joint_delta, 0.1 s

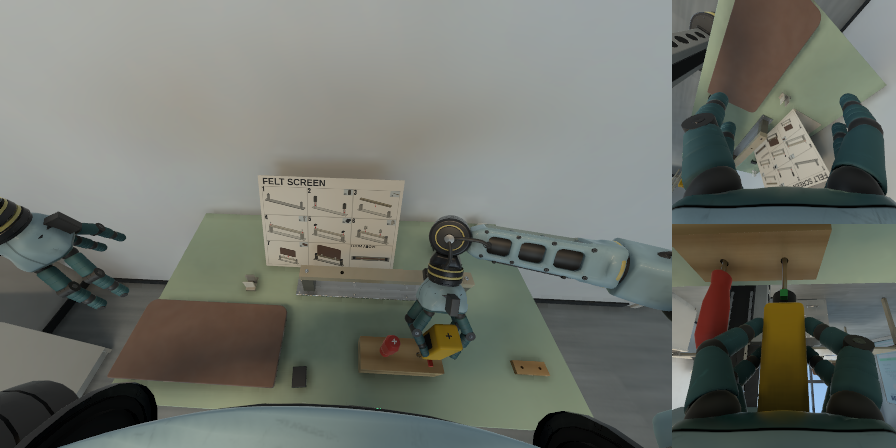R joints 77 57 -99 122 -69 94 -25, 232 -185 187, -66 1 -75, -1 -100 0, 35, tips 18 -26 130, 19 26 130, -19 27 130, -19 -25 131. L joints 116 115 -98 127 -82 101 50, 302 429 312, 10 -14 -98, 82 58 0, 112, tips 19 66 131, 19 -66 131, -19 -66 131, -19 66 131. Torso joints 765. Base. Camera 128 5 679, 63 3 -78, 5 -100 0

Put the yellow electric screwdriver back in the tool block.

R479493488485471481488485t500524492i500464484m500464484r500535484 L500501500500500500500500 B500500500
